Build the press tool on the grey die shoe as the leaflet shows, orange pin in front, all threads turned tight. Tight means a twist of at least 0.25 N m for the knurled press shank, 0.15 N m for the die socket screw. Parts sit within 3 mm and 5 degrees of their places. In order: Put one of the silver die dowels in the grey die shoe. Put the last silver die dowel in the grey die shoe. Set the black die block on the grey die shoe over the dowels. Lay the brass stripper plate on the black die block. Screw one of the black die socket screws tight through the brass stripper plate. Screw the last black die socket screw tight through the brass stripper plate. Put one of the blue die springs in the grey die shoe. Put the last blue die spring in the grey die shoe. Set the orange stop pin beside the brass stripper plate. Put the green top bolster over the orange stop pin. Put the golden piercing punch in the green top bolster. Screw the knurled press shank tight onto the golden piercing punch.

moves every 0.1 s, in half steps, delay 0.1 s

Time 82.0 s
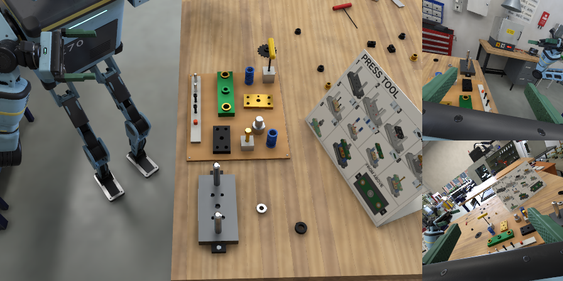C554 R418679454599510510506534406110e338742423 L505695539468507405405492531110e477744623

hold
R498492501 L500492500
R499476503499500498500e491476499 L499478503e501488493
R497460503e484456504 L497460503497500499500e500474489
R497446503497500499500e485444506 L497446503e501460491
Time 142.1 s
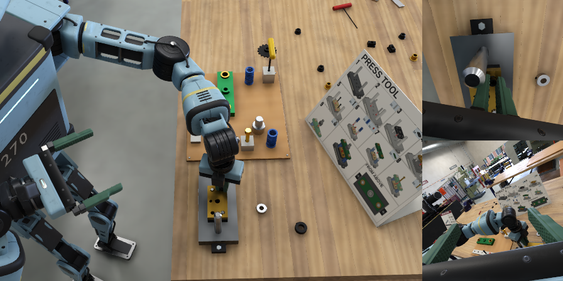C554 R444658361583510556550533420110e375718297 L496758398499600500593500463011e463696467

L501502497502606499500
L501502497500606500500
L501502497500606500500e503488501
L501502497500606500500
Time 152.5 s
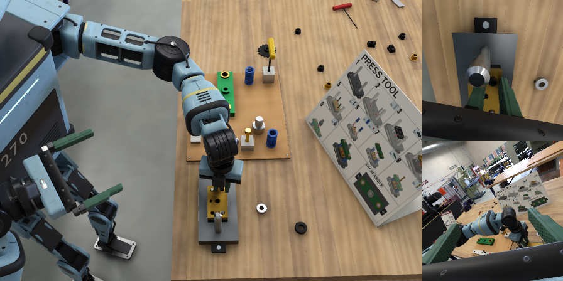C554 R445658361583510556550533420110e375718297 L496758398500600500600500491020e463696467

L500500500500392500500
L500500500498392501500
L500500500498392501500e499504503
L501502502500392500500
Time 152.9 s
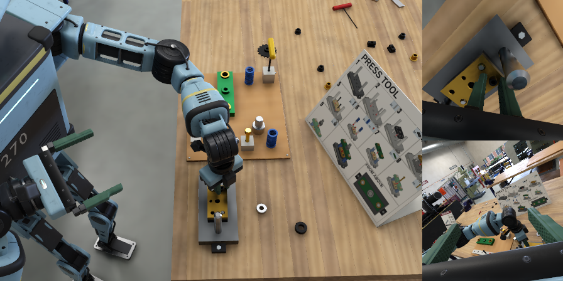C554 R445658361583510556550533420110e375718297 L496758398500600500574500567020e462698467

L500500500500394500500
L500500500498394501500
L500500500497392499500
L500500500499392498500e498506501
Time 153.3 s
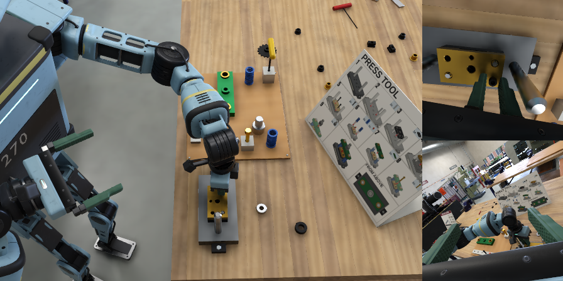C554 R445658361583510556550533420110e375718297 L496758398500600500502500600020e462700467

L500500500500392500500
L500498500498394501500
L500502500498392501500
L500502500500400500500e497508499
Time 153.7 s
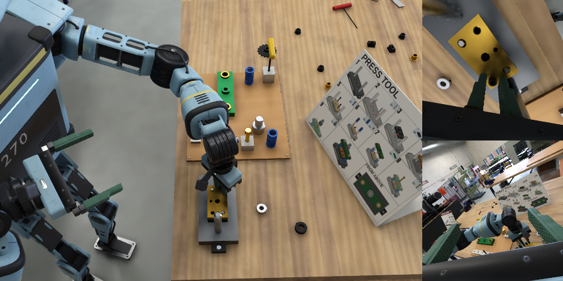C554 R445658361583510556550533420110e375718297 L496758398500600500429500570020e461703467

L500500500500438500500
hold
L500500500500496500500
L500502500500500500480
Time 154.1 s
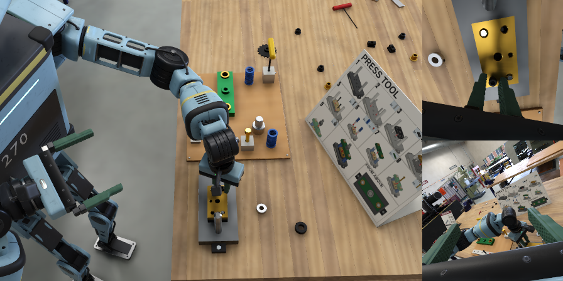C554 R445658361583510556550533420110e375718297 L496758398500600500408500538020e461704466

hold
hold
hold
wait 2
L500500500500546500500
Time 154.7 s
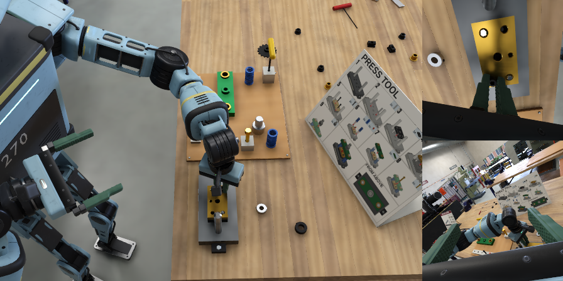C554 R444658361583510556550533420110e375718297 L496758398500600500408500538012e461704466

L500500500500590500500
L500500500502606499500
L500500500502606499500e503484503
L500498500500606500500
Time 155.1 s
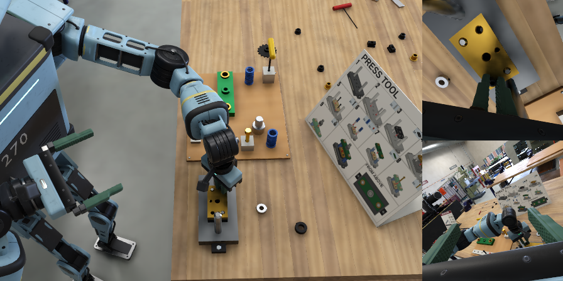C554 R445658361583510556550533420110e375718297 L496758398500600500441500581012e461703467

L500498500502608499500
L500498500502608499500
L500498500502608499500
L500498500502608499500e504484498
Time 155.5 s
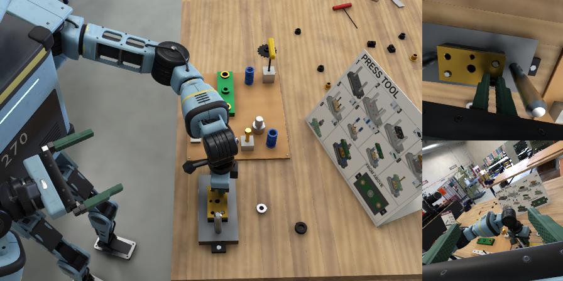C554 R445658361583510556550533420110e375718297 L496759398500600500518500598012e462700467

L500498500503608501500
L500498500502608499500
L500498500502606499500
L500498500502606499500e504488498
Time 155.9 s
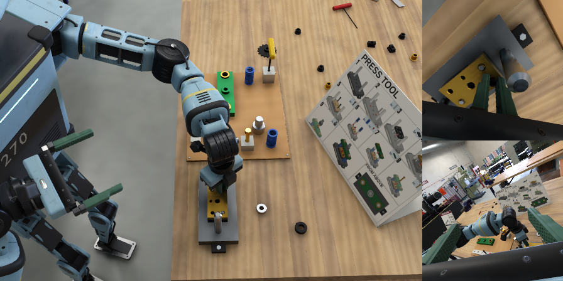C554 R445658361583510556550533420110e375718297 L496759398500600499584500554012e462698467

L500498500502608499500
L500498500502608499500
L500498500502608499500
L500498500502606499500e504488498
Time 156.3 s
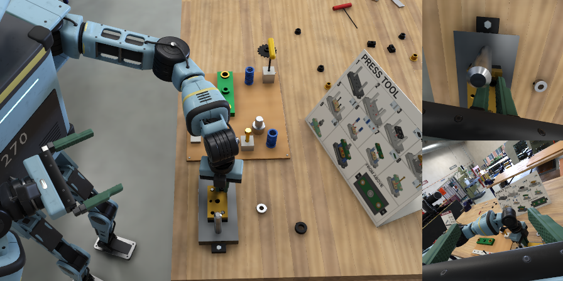C554 R445658361583510556550533420110e375718297 L496759398499600500597501475012e463696467

L500498500502606499500
L500498500502608499500
L500498500502608499500
L500498500500608500500e502488499
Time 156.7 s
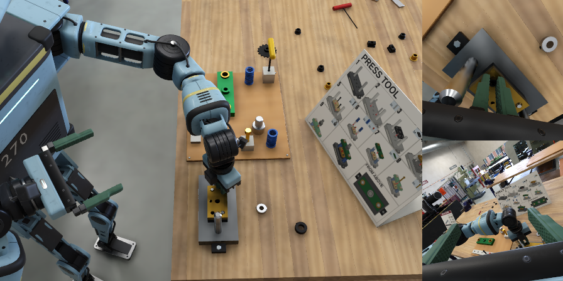C554 R445658361583510556550533420110e375718297 L496759398500600500548500412012e463695467

L500498500500608500500
L500498500502608499500
L500498500502606499500
L500498500502608499500
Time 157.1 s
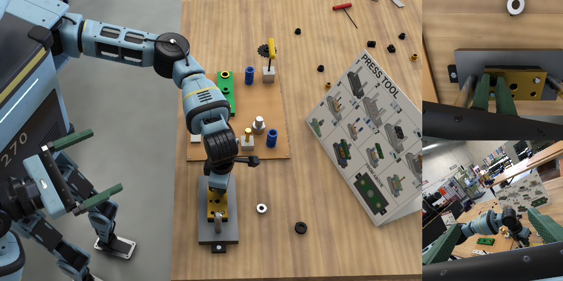C554 R445658361583510556550533420110e375718297 L496759398500600500469500405012e464693467

L500498500502600499500e502490499
L500498500502562499500
L500498500500520500500
L500498500500504500500
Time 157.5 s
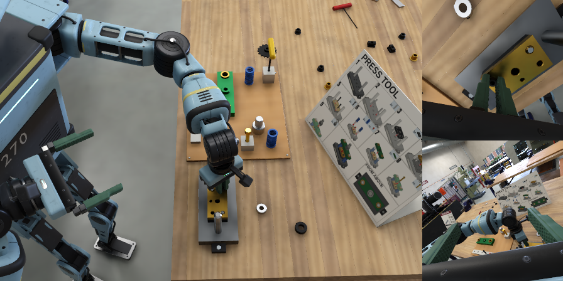C554 R445658361583510556550533420110e375718297 L496759398500600500416500445012e464692467

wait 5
L500496500
hold
hold
L500496500500500500510
L500496500500500500508
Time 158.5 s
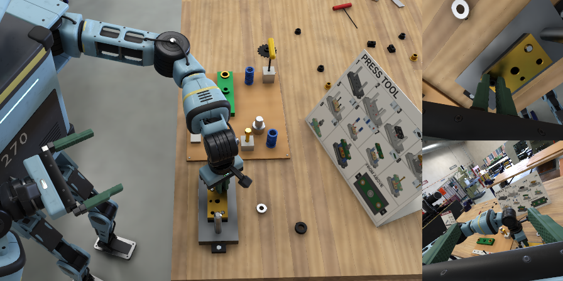C554 R445658361583510556550533420110e375718297 L496759398500600500415500447012e464692467

hold
hold
L500502500500476500500
L500502500500434500500
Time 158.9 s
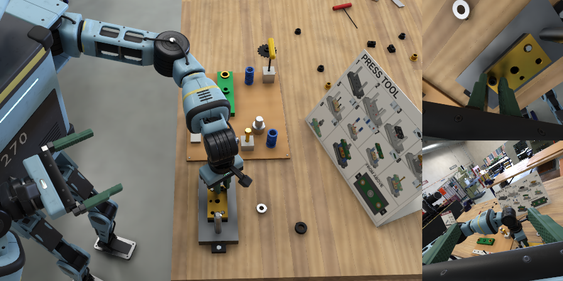C554 R445658361583510556550533420110e375718297 L496758398500600500415500447020e464692467

L500500500500408500500
L500500500498398501500e500502500
L500500500497398499500
L500500500499398498500
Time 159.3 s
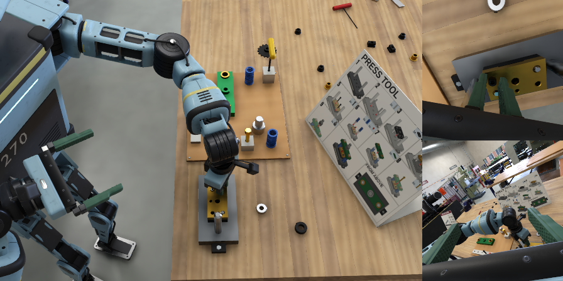C554 R445658361583510556550533420110e375718297 L496758398499600500462500407020e464693467

L500500500500398500500
L500498500498396501500e499502498
L500500500498398501500
L500500500498398501500
